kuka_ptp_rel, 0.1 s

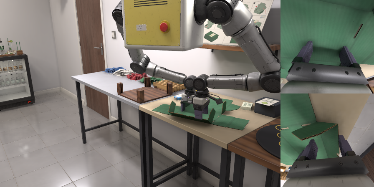R joints 30 33 -94 118 25 -84 1, 226 -94 58, 6 -1 -100, -100 -1 -6, 63. L joints 37 19 -89 90 41 -76 75, 347 29 15, -2 0 -100, 2 100 0, 80. Torso joints 522. Base. Camera -901 -558 540, 76 58 -29, 60 -80 -4

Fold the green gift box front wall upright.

R: PTP_REL {A1 -1.62, A2 0.10, A3 -1.08, A4 -0.55, A5 -2.45, A6 0.86, A7 0.64}
R: GRIP(60.1)
L: PTP_REL {A1 -0.07, A2 0.01, A3 -0.04, A4 0.11, A5 -0.05, A6 -0.03, A7 0.10}
L: GRIP(80.0)
